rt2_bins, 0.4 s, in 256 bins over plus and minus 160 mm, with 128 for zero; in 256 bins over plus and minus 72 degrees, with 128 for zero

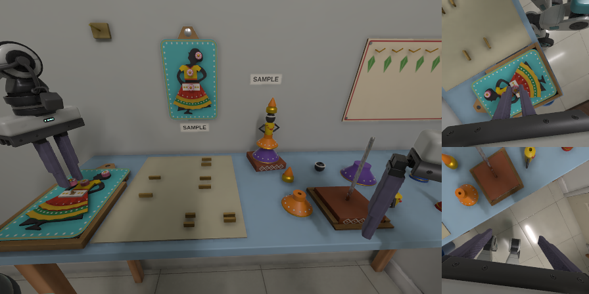R 440 -95 95, 0 0 -100, 0 -100 0, 128. L 209 558 78, 1 -1 -100, -95 -31 0, 20. Base. Head 36 26. Camera 144 54 334, 73 53 -44, 59 -81 0

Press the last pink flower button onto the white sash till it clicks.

0 128 128 128 128 128 128 0 125 134 114 128 128 128 255 128 128 128 128 128
